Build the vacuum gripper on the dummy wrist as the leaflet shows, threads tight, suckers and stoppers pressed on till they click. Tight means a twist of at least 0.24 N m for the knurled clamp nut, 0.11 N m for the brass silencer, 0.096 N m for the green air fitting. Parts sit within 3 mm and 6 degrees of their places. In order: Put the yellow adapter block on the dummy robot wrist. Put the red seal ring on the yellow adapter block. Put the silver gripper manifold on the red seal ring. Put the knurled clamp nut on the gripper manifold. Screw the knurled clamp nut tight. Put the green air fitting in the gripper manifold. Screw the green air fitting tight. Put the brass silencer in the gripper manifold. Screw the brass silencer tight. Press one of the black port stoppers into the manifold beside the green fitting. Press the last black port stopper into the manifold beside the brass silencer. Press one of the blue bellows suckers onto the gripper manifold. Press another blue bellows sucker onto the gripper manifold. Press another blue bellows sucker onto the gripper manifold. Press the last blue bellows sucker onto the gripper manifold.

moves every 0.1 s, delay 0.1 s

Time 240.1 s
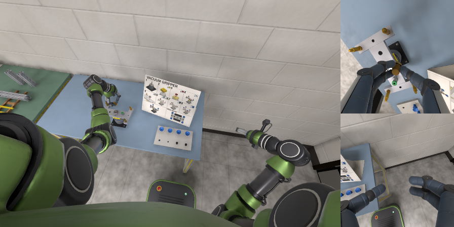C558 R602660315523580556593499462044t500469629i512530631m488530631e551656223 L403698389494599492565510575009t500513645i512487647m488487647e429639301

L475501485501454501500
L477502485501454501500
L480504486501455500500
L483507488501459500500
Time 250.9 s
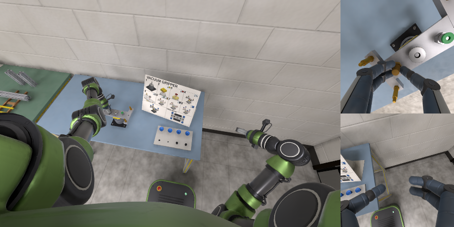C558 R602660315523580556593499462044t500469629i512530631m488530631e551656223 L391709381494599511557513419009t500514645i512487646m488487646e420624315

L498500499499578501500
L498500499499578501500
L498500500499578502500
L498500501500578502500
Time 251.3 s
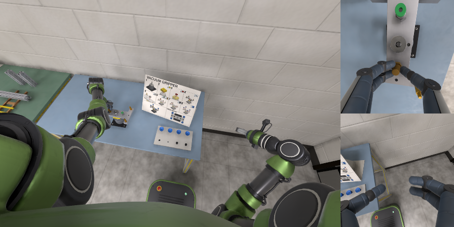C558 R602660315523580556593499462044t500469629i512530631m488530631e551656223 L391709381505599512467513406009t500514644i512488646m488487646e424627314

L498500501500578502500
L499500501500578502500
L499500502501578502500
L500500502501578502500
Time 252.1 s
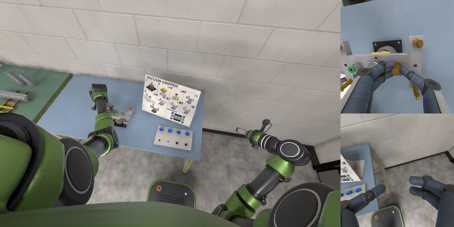C558 R602660315523580556593499462044t500469629i512530631m488530631e552656223 L390709381512599494407513535009t500514644i512487646m488487646e432642298

L502499501502543501500
hold
L501500500502511500500
hold
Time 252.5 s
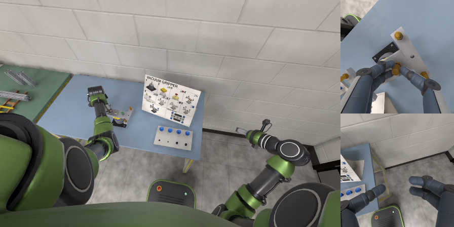C558 R602660315523580556593499462044t500469629i512530631m488530631e552656223 L390709382506599490440512579009t500513644i512487646m488487646e431644294

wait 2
Li500508497
Lt500496498i500505498m500504498
Lt500503501i500498500m500498500
Lt500508501i500493500m500494500
Lt500509502i500493501m500493501
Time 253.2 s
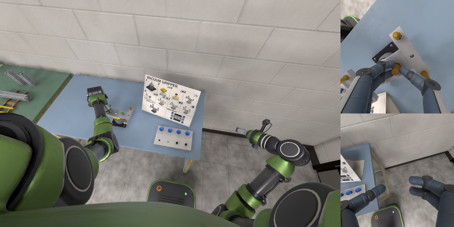C558 R602660315523580556593499462044t500469629i512530631m488530631e551656223 L390709382506599491442511581010t500513644i512486646m488486646e431644294

Lt500509502i500493501
L500498499t500504501i500497500
Lt500501500i500499500m500499500
L500498499500498500500t500499500
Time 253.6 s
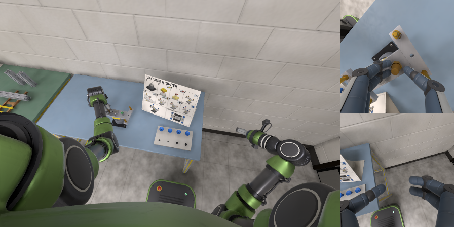C558 R602660315523580556593499462044t500469629i512530631m488530631e551656223 L391710382507599491442511581026t500523646i512479647m488480647e431644293

L500498498500488500500
L500497498500475500500t500499500
L500497498500456500500
L499497498500441500500
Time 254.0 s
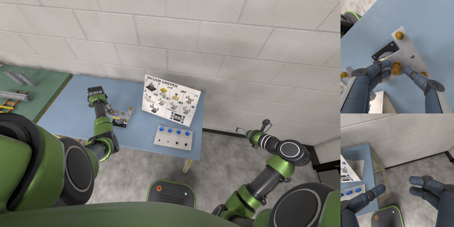C558 R602660315523580556593499462044t500469629i512530631m488530631e551656223 L391709382508599492434511574025t500522646i512479647m488480647e432644294

L499498497500430500500
L499498497500425501500
L499498497500423501500
L500498497499423501500
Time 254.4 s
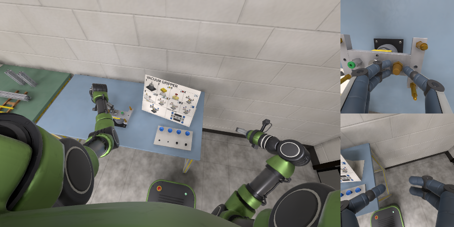C558 R602660315523580556593499462044t500469629i512530631m488530631e551656223 L390709381513599499402513515025t500522646i512479647m488480647e431641299

L500498497499423501500
L501498497499423501500
L502498496499423500500
L502498496499423500500
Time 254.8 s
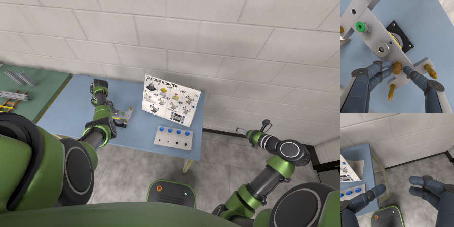C558 R602660315523580556593499462044t500469629i512530631m488530631e551656223 L391709381509599508424513437025t500522646i512479647m488480647e429634308

L502498497499423500500
L503498497499422499500
L503498497499422499500
L503498498499423499500
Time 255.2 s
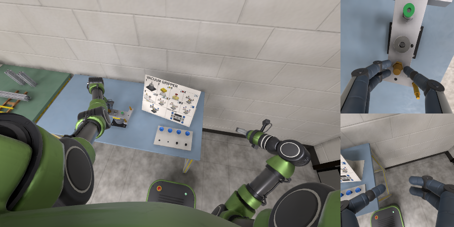C558 R602660315523580556593499462044t500469629i512530631m488530631e551656223 L391709381500599513497513401025t500522646i512479647m488480647e423626314

L502498499499423499500
L503499499500423499500
L503499500500423499500
L502499500500422499500
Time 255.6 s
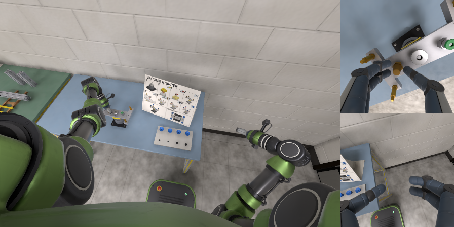C558 R602660315523580556593499462044t500469629i512530631m488530631e551656223 L391709381491599508572512432025t500522646i512479647m488480647e420625314

L502498501501422499500
L501498501501422499500
L501499501501423499500
L501499501501423499500
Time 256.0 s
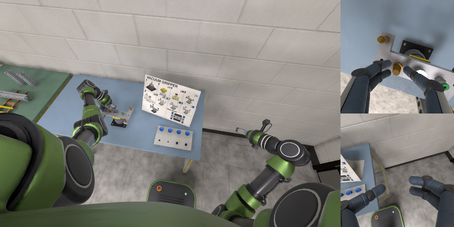C558 R602660315523580556593499462044t500469629i512530631m488530631e551656223 L392709381488599498599513510025t500522646i512479647m488480647e421633306

L500499500501423500500
L500498500502423500500
L499498500502423500500
L499499501502425500500
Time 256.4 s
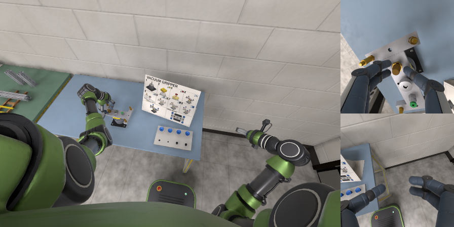C558 R602660315523580556593499462044t500469629i512530631m488530631e551656223 L391709382493599489558513580025t500522646i512479647m488480647e425640297

L499500501502435501500
L499502501501448501500t500495500i500504500m500504500
L500501500501467501500i500505500m500505500
Lt500494500i500505500m500505500
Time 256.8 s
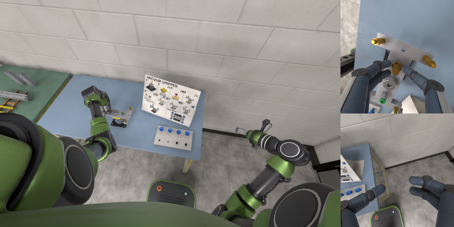C558 R602660315523580556593499462044t500469629i512530631m488530631e551656223 L391709382502599488488512599024t500521646i512480647m488480647e429644293

Lt500494500i500505500m500505500
L500499499t500494500i500505500m500505500
L500499499500499500500t500499500i500502500m500505500
Li500500499m500506499
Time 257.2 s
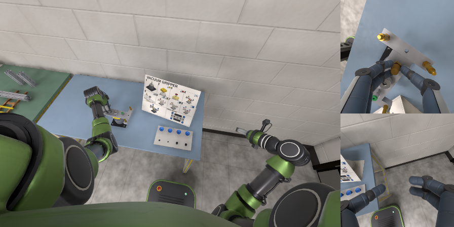C558 R602660315523580556593499462044t500469629i512530631m488530631e551656223 L391709382503599489473511596013t500515646i512485647m488486647e430644293

Lt500495498i500504499m500503499
L500500499500502500500t500491497i500506498m500504498
L501500499500512500500
L501500499500525500500m500505498
L502500498500544500500t500494498
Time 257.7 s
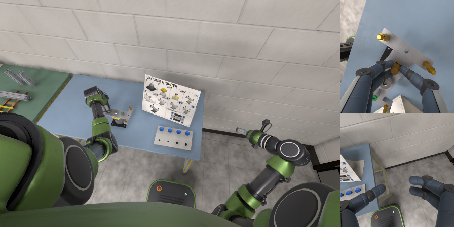C558 R602660315523580556593499462044t500469629i512530631m488530631e551656223 L391709382503599489476511596011t500514646i512485647m488486647e430644293

L503500498500560500500
L503500497500570500500
L503500497501575500500
L502500497501577499500
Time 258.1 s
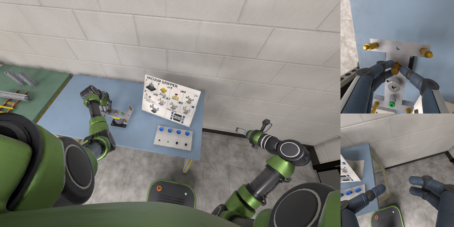C558 R602660315523580556593499462044t500469629i512530631m488530631e551656223 L391709382496599488530513595010t500514646i512486647m488487647e427642295

L502500497501578499500
L501500497500578499500
L501500497500578499500
L500500497499578499500
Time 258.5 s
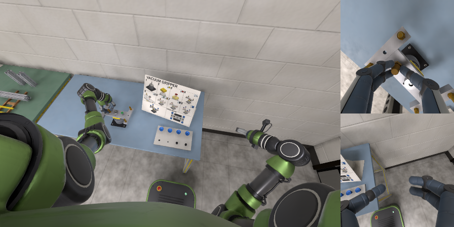C558 R602660315523580556593499462044t500469629i512530631m488530631e551656223 L391709382489599494586513550010t500514646i512486647m488487647e422637302

L499500497499578499500
L499500497499578499500
L499500497499578499500
L498500498499578500500
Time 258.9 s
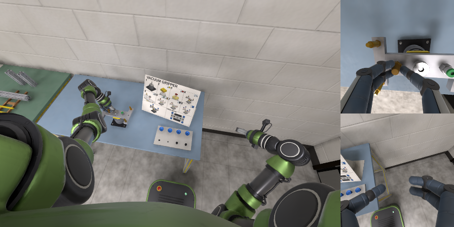C558 R602660315523580556593499462044t500469629i512530631m488530631e551656224 L391710381489599506590513459010t500514646i512486647m488487647e419628311

L498500498499578500500
L498500499499578501500
L498500499499578501500
L498500500499578501500
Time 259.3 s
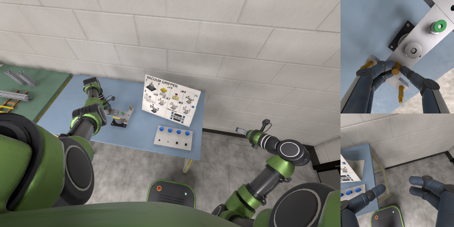C558 R602660315523580556593499462044t500469629i512530631m488530631e551656223 L391710381497599512529512405010t500514646i512486647m488487647e421624316

L498500500499578501500
L498500501500578501500
L499500501500578502500
L499500501500578502500
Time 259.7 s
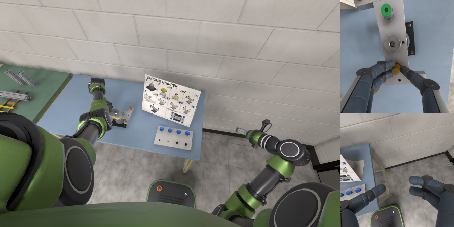C558 R602660315523580556593499462044t500469629i512530631m488530631e551656223 L390710381507599510448512415010t500514646i512487647m488487647e426629312

L500500502501578502500
L500500502501578501500
L501500502501578501500
L502500502501578501500
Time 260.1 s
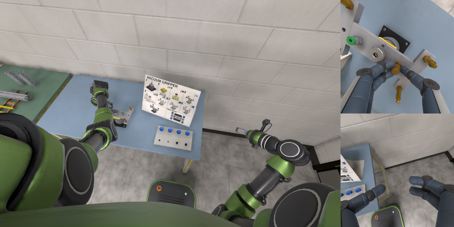C558 R602660315523580556593499462044t500469629i512530631m488530631e552656223 L390710381513599502402513483010t500514646i512486647m488487647e430638303

L502500501501576501500
L502500501502566501500
L502500501502553501500
L501500500502534501500
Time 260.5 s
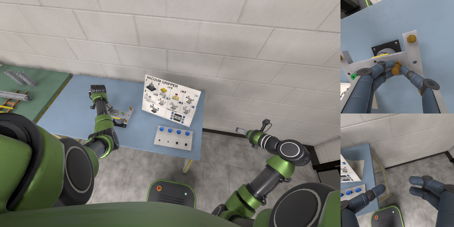C558 R602660315523580556593499462044t500469629i512530631m488530631e552656223 L391710382510599492421513560010t500514646i512486647m488487647e432643296

hold
hold
hold
hold
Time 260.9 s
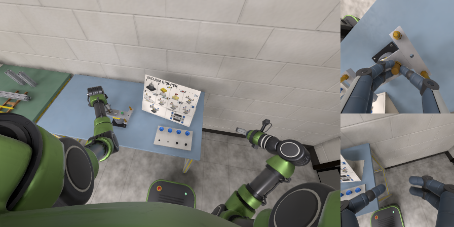C558 R602660315523580556593499462044t500469629i512530631m488530631e551656223 L390710382506599491441511580010t500514646i512486647m488487647e431644294

hold
Lt500497499i500502499m500503499
Lt500501500i500501500m500501500
Lt500502500i500498500m500498500
Lt500503500i500497500m500497500
Lt500504500i500496500m500495500
Lt500508500i500494500m500493500
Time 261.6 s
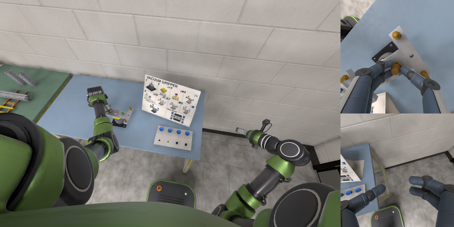C558 R602660315523580556593499462044t500469629i512530631m488530631e551656223 L390710382506599491442511581014t500515646i512484647m488485647e431644294

Lt500508500i500496500m500495500
Lt500505500
Lt500501500
Lt500499500
L500498499500494500500
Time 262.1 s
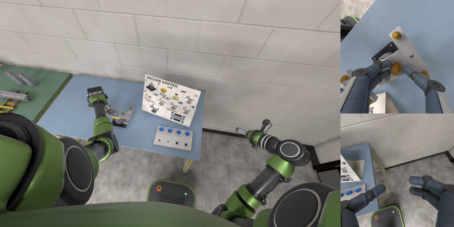C558 R602660315523580556593499462044t500469629i512530631m488530631e551656223 L390710382507599491442511580026t500523646i512479647m488479647e431644294

L500497498500483500500
L500497498500466500500
L500497497500449500500
L499497497500436500500
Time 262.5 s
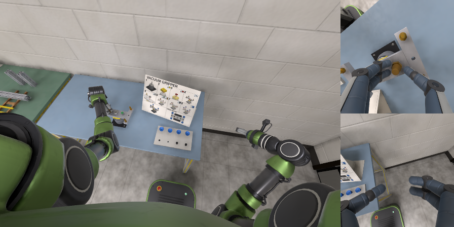C558 R602660315523580556593499462044t500469629i512530631m488530631e551656223 L390709382509599492426512566025t500522646i512479647m488479647e432644294

L499497497500428500500
L499498497500425501500
L499498497500424501500
L500498497499424501500
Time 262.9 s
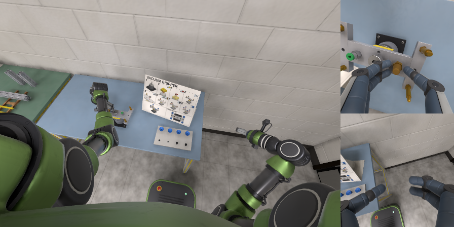C558 R602660315523580556593499462044t500469629i512530631m488530631e551656223 L390709381513599501401513496025t500522646i512479647m488479647e431640300

L501498497499424501500
L502498497499424501500
L502498496499424500500
L502498496499424500500
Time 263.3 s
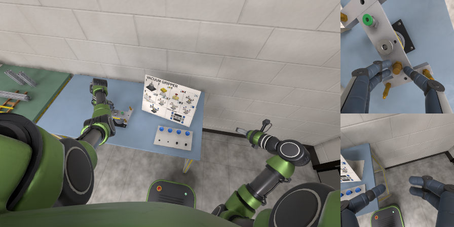C558 R602660315523580556593499462044t500469629i512530631m488530631e551656223 L391709381508599510437513424025t500522646i512479647m488479647e428633308

L502498497499425500500
L502498497499425499500
L503498498499425499500
L503498498499424499500
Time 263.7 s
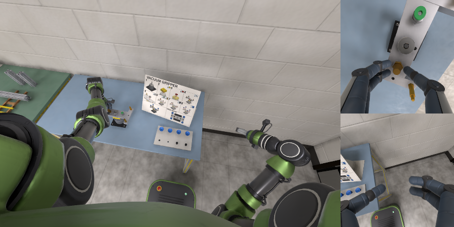C558 R602660315523580556593499462044t500469629i512530631m488530631e551656223 L391709380498599512513513402025t500522646i512479647m488479647e423626315

L503498499499424499500
L503498499500424499500
L502499500500424499500
L502499500500424499500
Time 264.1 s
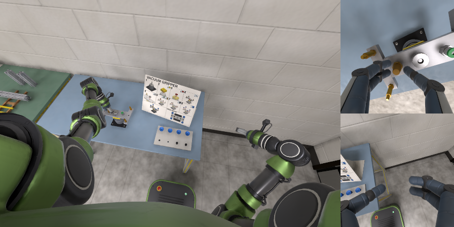C558 R602660315523580556593499462044t500469629i512530631m488530631e551656223 L392709381490599507582512444025t500522646i512479647m488479647e420625313

L502499500500424499500
L501498500501424499500
L501498501501424499500
L500499501501424499500
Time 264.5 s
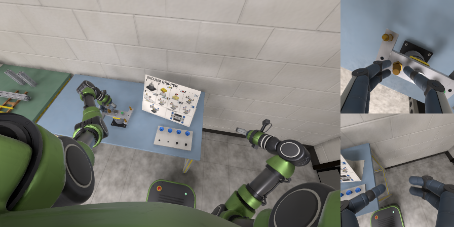C558 R602660315523580556593499462044t500469629i512530631m488530631e551656223 L391709381488599497597512522025t500522646i512479647m488479647e421633305

L500499501501424500500
L500501501501430500500
L500502501502442500500
L500502500502459500500t500495500i500506500m500506500
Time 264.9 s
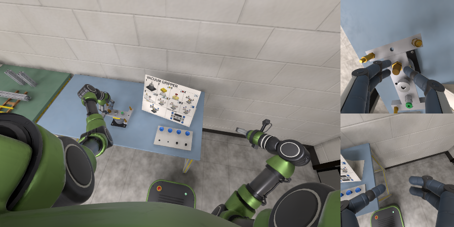C558 R602660315523580556593499462044t500469629i512530631m488530631e551656223 L391709382494599489551512585025t500522646i512479647m488479647e425640298

L501501500502476500500
Lt500495500i500506500m500506500
Lt500495500i500506500m500506500
Lt500495500i500501500m500503500
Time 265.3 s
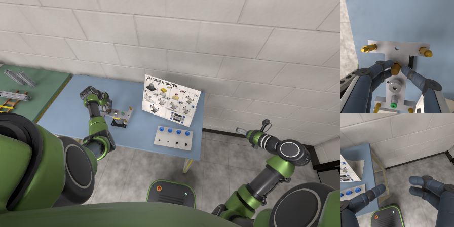C558 R602660315523580556593499462044t500469629i512530631m488530631e551656223 L391710382498599489525511596016t500517646i512484647m488484647e427643294

Lt500497500i500501499m500501499
L500500499t500495497i500506497m500506497
Lt500495497i500507497
L500500498500506500500t500494497i500508498m500507498
L501499498500517500500t500495499
L501500498499533501500
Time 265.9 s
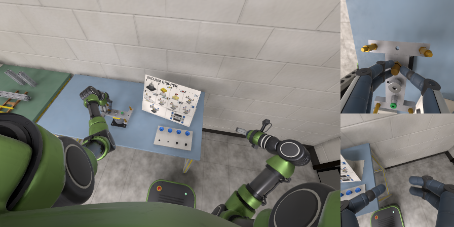C558 R602660315523580556593499462044t500469629i512530631m488530631e551656223 L391710382497599490526511596011t500514645i512486647m488486647e427643294

L502500498500550501500
L502500498500562500500i500506498
L502500497500569499500
L501500497500572499500
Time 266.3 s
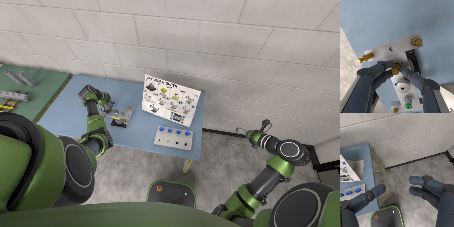C558 R602660315523580556593499462044t500469629i512530631m488530631e551656223 L391710382492599491565512575010t500514645i512487647m488487647e425640298

L501500497500574499500
L501500497500574499500
L500500497499574499500
L500500497499574499500
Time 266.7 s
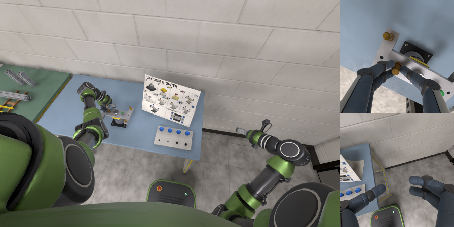C558 R602660315523580556593499462044t500469629i512530631m488530631e551656223 L391710381488599500599512507010t500514645i512487647m488487647e420633306

L499500497499574500500
L499500497499574500500
L499500497499574500500
L498500497499574500500
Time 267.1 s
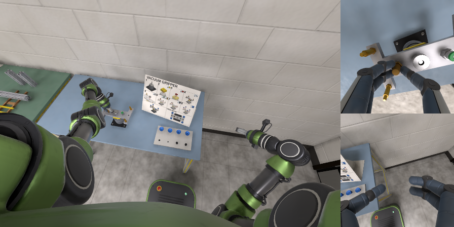C558 R602660315523580556593499462044t500469629i512530631m488530631e551656223 L391710381491599508580512441010t500515645i512487647m488488647e419625314

L498500498499574500500
L498500498499574501500
L498500499500574501500
L498501499500574501500
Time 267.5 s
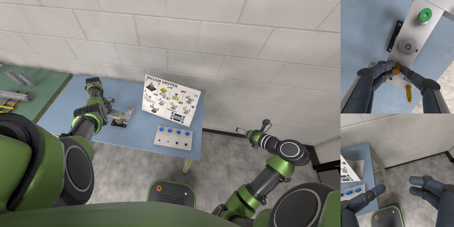C558 R602660315523580556593499462044t500469629i512530631m488530631e551656223 L391710381501599512503512401010t500515645i512487647m488488647e422624316

L498501500500574501500
L498501500500574502500
L498500501500574502500
L499500501500569502500
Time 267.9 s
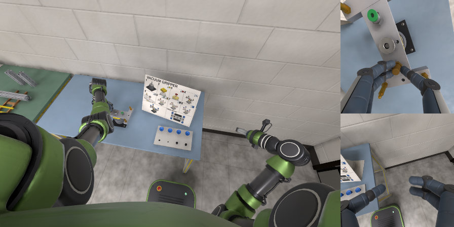C558 R602660315523580556593499462044t500469629i512530631m488530631e551656223 L390710381510599508431513429010t500515645i512487647m488488647e427632310

L499500501501561502500
L499500500501551501500
L500500500501542501500
L500501500501535501500
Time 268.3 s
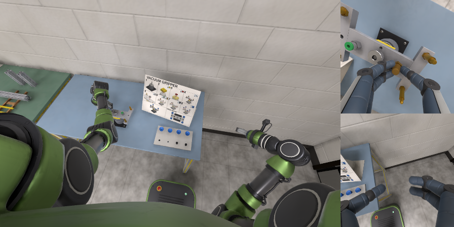C558 R602660315523580556593499462044t500469629i512530631m488530631e551656223 L390710381512599501401512490010t500514645i512487647m488488647e431639302

L500501499501531501500t500494498i500507498m500506498
L500501498501528500500
L500501498500527500500t500492497i500509497m500506498
L499501497500522500500m500507497
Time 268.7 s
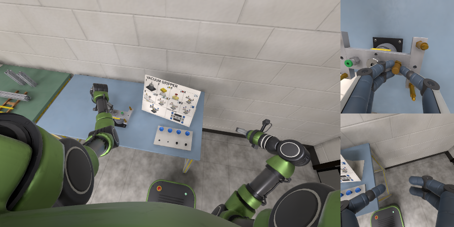C558 R602660315523580556593499462044t500469629i512530631m488530631e551656223 L390710382511599497403511522009t500513645i512486647m488488647e431641298

L499501497t500491497i500511496m500507497
hold
Lt500490496i500513495m500508497
hold
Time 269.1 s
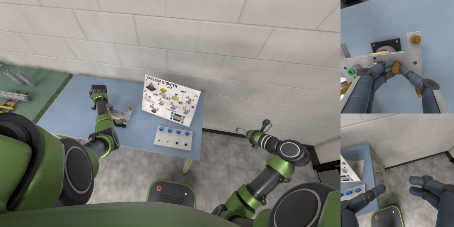C558 R602660314523580556593499462044t500469629i512530631m488530631e551656223 L390710382510599495410511543008t500512645i512485648m488490646e431642296

Lt500488495i500515494m500509496
Lt500491497i500511496m500507497
Lt500497499i500504499m500502499
Lt500501500i500499500m500499500
Lt500503500i500498500m500498500
Lt500504500i500497500m500496500
Lt500505500i500496500m500495500
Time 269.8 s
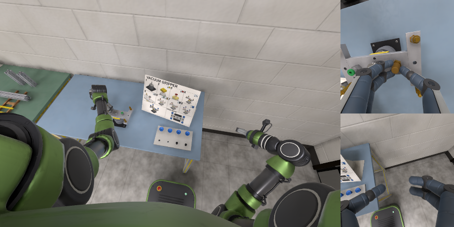C558 R602660314523580556593499462044t500469629i512530631m488530631e551656223 L390710382510599496411511544010t500514644i512483648m488489646e431642296

Lt500508501i500494499m500490500
Lt500509501i500497499m500490500
Lt500504501m500491500
Lm500498500
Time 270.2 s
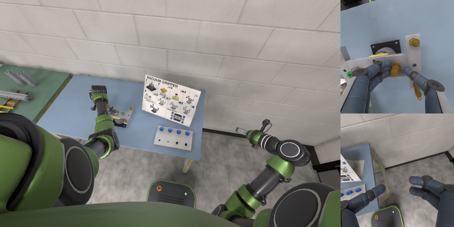C558 R602660315523580556593499462044t500469629i512530631m488530631e551656223 L390710381510599495411512544026t500522645i512479647m488479647e432643297

Lm500501500
Lt500499500m500503500
hold
hold
L501498498500494500500i500501500
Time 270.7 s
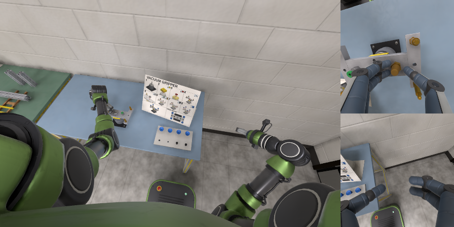C558 R602660315523580556593499462044t500469629i512530631m488530631e551656223 L390710381510599495411511544025t500522646i512479647m488479647e432643296

L501498498500487500500
L501498498500477500500
L501498498500470500500
L500499498500470502500
